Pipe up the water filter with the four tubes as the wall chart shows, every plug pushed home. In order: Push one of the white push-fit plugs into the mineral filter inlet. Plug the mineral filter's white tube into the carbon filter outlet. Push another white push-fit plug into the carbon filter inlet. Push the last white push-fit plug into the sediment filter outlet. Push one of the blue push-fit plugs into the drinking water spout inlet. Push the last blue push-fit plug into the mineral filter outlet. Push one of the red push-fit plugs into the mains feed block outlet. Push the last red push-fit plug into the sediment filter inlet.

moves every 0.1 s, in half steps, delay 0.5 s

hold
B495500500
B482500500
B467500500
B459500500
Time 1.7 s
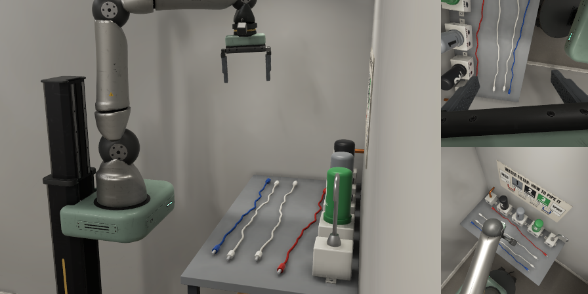C514 R517544608505600505400505505110e424495595

B461500500
B472500500
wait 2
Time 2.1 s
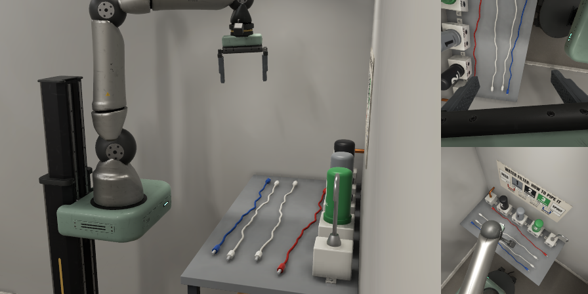C514 R510545610505600505400505505110e417495597

hold
hold
hold
hold
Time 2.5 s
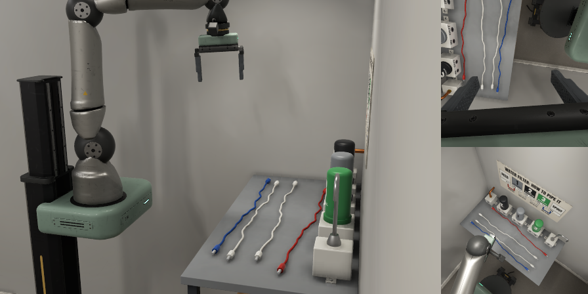C514 R497544614506600505400505505110e405495601

hold
hold
R500504500
R500512500e500512500
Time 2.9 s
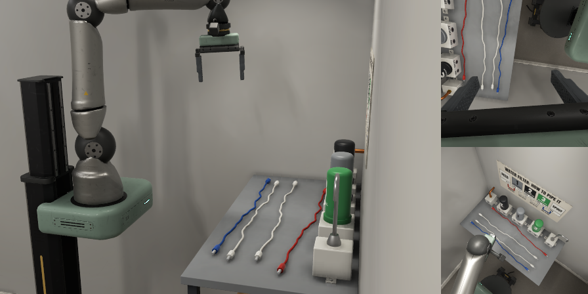C514 R499544614505600505400505505110e406495601

R500522500e500526500
R500534500e500536500
R500544500e500540500
R500552500e500542500
R500550500e500542500
R500544500e500540500
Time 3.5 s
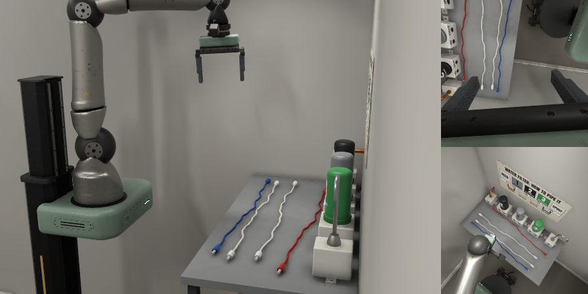C514 R499547614505600505400505505110e406497601

R500540500e500540500
R500536500e500540500
R500538500e500540500
R500540500e500540500
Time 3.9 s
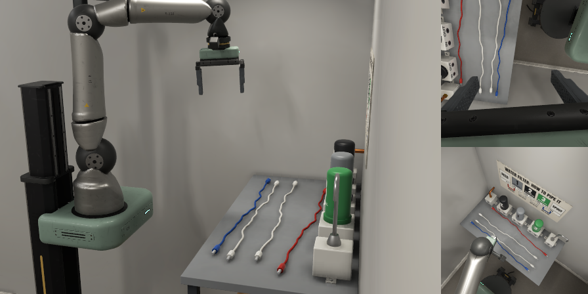C514 R499555614505600505400505505110e406504601

R500542500e500540500
R500538500e500540500
R500536500e500540500
R500540500e500540500
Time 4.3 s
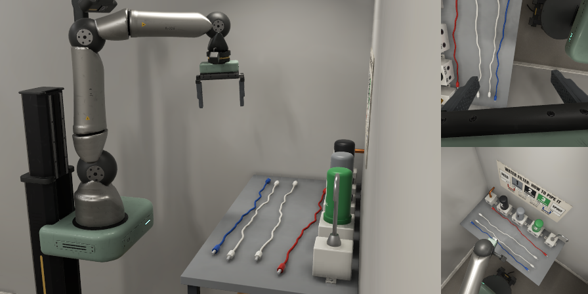C514 R499566614505600505400505505110e406515601

R500542500e500540500
R500540500e500540500
R500538500e500540500
R500538500e500540500
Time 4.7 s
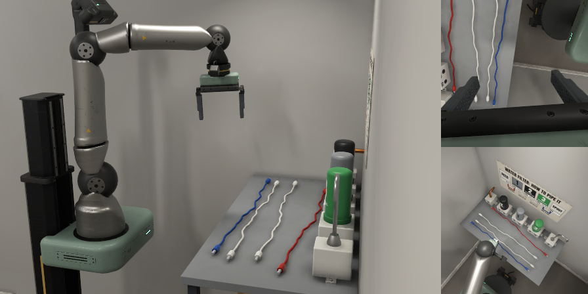C514 R499574614505600505400505505110e406522601

R500532500e500540500
R500520500e502534501
R500508500
hold
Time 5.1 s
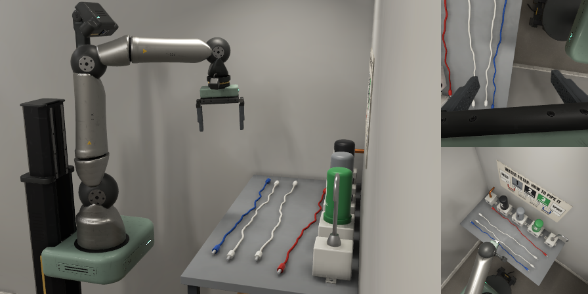C514 R499583614505600505400505505110e406531601

R500502500
hold
hold
R502514479494502500460
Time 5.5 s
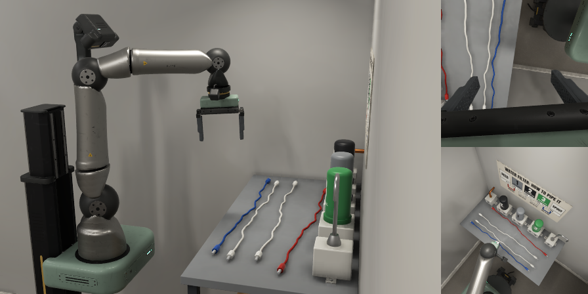C514 R499589614505600505400505505110e406540601

R505530453487506499460
R506546429483510500460
R506558412478512500460
R508564396475514499460
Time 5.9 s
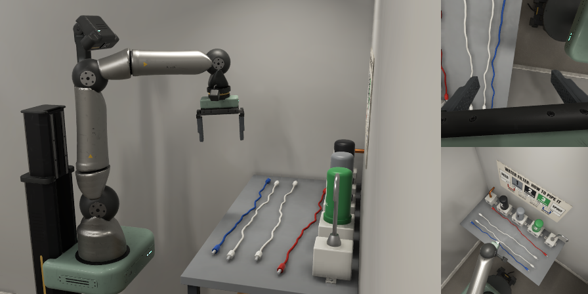C514 R499589614505600505400505505110e406540601

R510568390470516499500
R509570388470516501500
R509570388470516501500
R507570387470514501500
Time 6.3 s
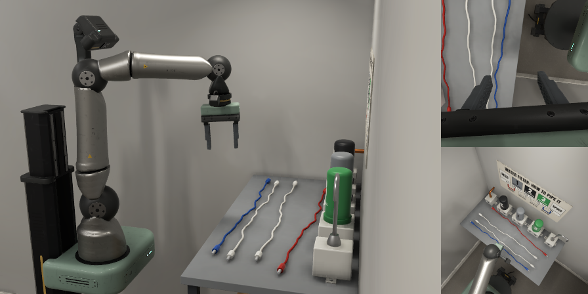C514 R499595604505600497401506509068e406540601

R508568390471514502500
R506562400473514503500
R505552414476512501500
R505538436482508502500
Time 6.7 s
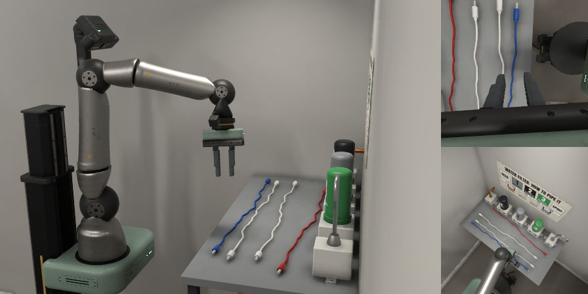C514 R501612577502596473402508520028e412540600

R504528456489506502500
R502514477494504500500
hold
R500500500498500499500
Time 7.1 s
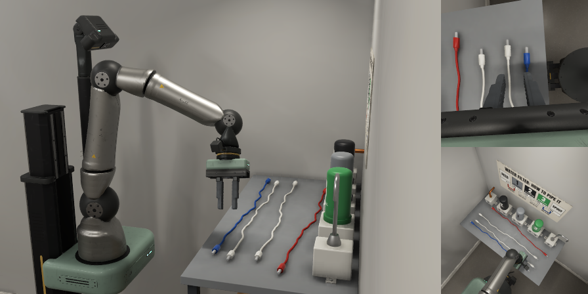C514 R502627554496589454405511528028e423541599

hold
hold
R501514496
R502530490
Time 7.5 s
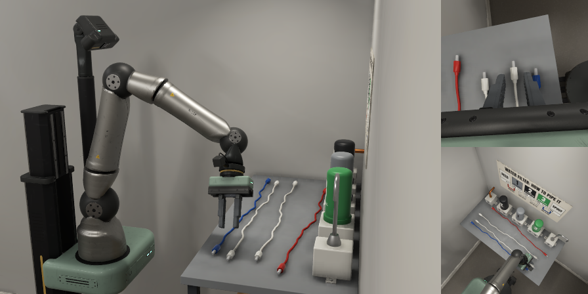C514 R503632546494585448406512531028e428542598

R504546484
R505554482
R505552487
R505544493
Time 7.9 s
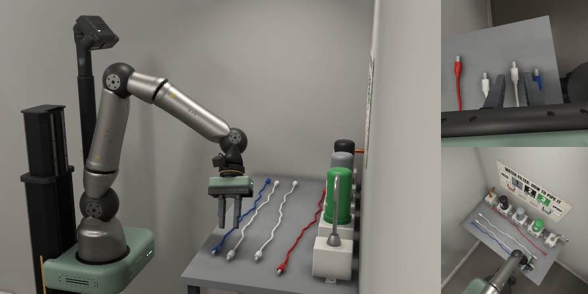C514 R503632546494585447406512531028e428542598

R503530497
R503518499
R500508500
hold
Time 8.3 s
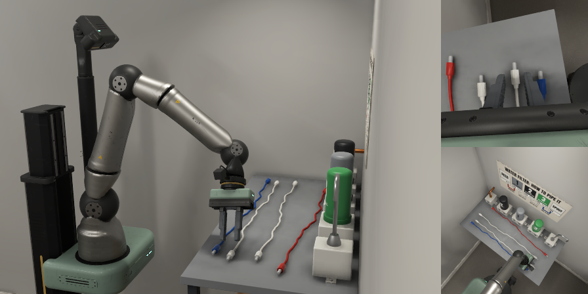C514 R503641543493585447406512531028e434544597

hold
hold
R500500500500500500472
hold
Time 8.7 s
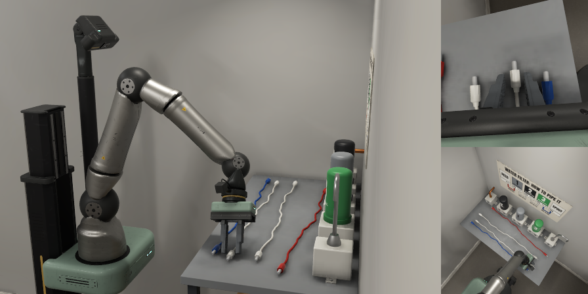C514 R504648542494585447406512531028e438545596

hold
hold
hold
hold
R499478504
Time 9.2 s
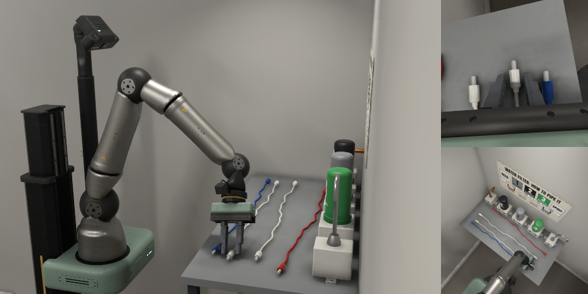C514 R504648542494585447406512531015e438545596

R499452508
R506430517501492503500
R518424526500480504500
R533438536500466504500
R550460543502454507500
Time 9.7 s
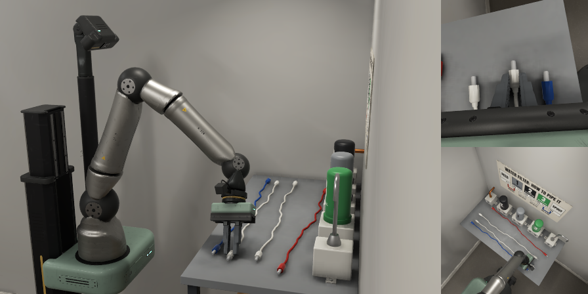C514 R504648542493585447406512531013e438545596

R556470545501450509500
R558472546500450506500
R558472546500450506500
R558474546498450506500
